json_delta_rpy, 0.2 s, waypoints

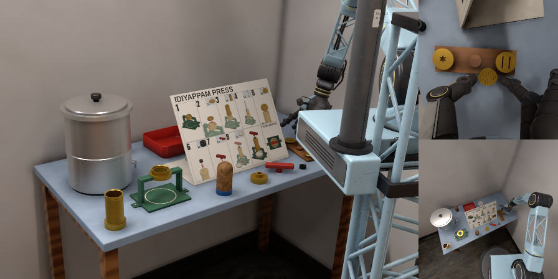R 741 -35 31, -7 28 -96, 97 24 0, 48, tips 0 -37 176, 30 124 157, 0 34 178, -30 124 157. Camera -955 686 768, 90 -18 -38, -19 -98 3

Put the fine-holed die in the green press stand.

{"arm": {"position": {"x": -0.5, "y": 1.0, "z": -3.0}, "thumb": {"thumb_x": 0.0, "thumb_y": -0.6, "thumb_z": 0.2}, "index": {"index_x": 0.0, "index_y": 0.0, "index_z": 0.4}, "middle": {"middle_x": 0.0, "middle_y": 0.3, "middle_z": -0.4}, "ring": {"ring_x": 0.0, "ring_y": -0.3, "ring_z": 0.3}}}
